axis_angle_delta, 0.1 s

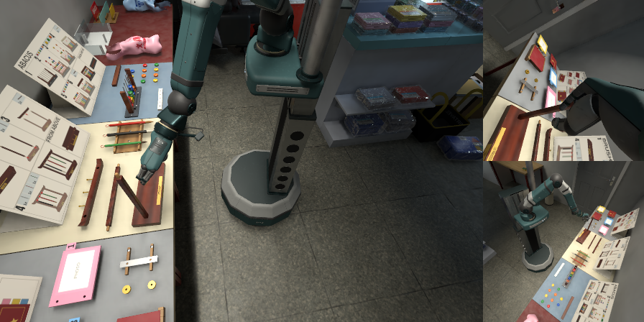R 417 527 999, 45 14 -88, 16 96 23, 10, tips 15 29 124, 15 65 125, 7 43 74. Base. Camera 151 881 1576, 0 -60 -80, -100 -5 4

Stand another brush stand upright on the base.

position: 0.1 -1.1 -1.3; rotation: 0.34 0.68 -0.65 10.0; gripper: 1.3; thumb: 0.0 -0.2 0.0; index: 0.0 0.2 0.0; middle: 0.0 0.0 0.1
base: 0.0 0.0 0.0
